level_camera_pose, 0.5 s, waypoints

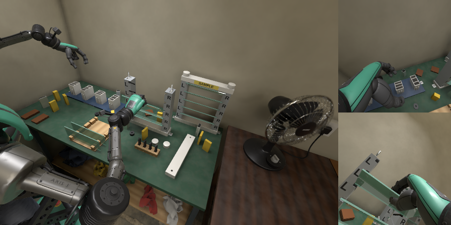R -96 495 693, 36 58 73, 21 -81 54, 0, tips 16 39 124, 24 54 125, 6 54 125, -10 42 56, -22 42 51. L -478 403 904, 42 89 -15, -34 0 -94, 65, tips 15 -6 124, 24 -86 125, 6 -87 125, -10 -41 66, -22 -39 59. Base. Camera 721, 6 62 78, 99 -10 0
R476624423536558573521419554000t500500500i500500500m500500500r500500500l500500500 L381601476542589485466500406065t500500500i500500500m500500500r500500500l500500500 B500500500

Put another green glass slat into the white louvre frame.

R477625427536558573520418554000t502517494i498492497m499492496r500501500 L381601476542589485466500406066i500499500m500499500l501500500
